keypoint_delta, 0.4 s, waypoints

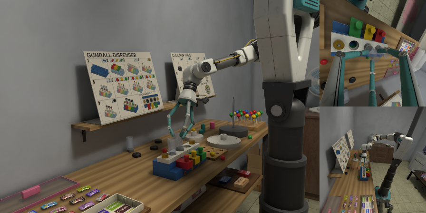R 69 299 1074, -28 84 -46, -69 -51 -52, 33, tips 0 -21 198, 21 10 199, -22 10 198. Base. Camera 1235, -1 16 99, 100 4 0

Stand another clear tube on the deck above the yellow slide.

R520508485463493516488506527t500500500i493498499m507499499 B500500500
